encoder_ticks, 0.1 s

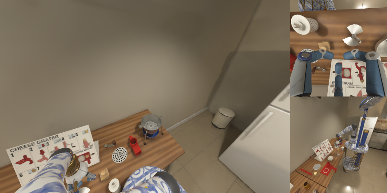R joints -97 38 -62 117 43 51 -47, 325 296 165, 0 -1 -100, 53 85 -1, 28, tips 0 -22 132, 19 11 132, -19 11 133. Torso joints 583. Base. Camera 16 107 825, 71 -42 -57, -51 -86 0
940,2484,1344,3384,2541,2634,1517,28,0,-22,132,19,11,132,-19,11,133,583,0,0,2048

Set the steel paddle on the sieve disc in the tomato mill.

933,2535,1390,3317,2575,2646,1565,28,0,-23,133,19,12,133,-19,10,132,583,0,0,2048
